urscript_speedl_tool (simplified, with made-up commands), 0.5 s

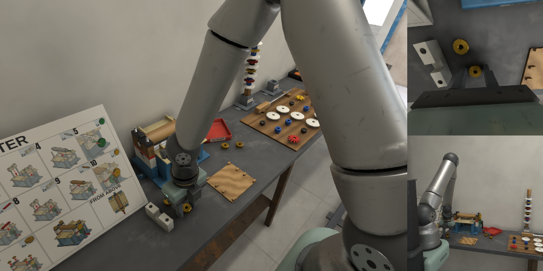R -36 555 377, 0 100 0, 72 0 70, 36. Base. Camera 569, 1 62 78, 100 -2 0

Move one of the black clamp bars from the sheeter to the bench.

speedl(in_tool([0.003, 0.000, -0.083, 0.00, 0.00, -0.17]), a=5)
rq_move(195)
set_base([0.000, 0.000, 0.000])
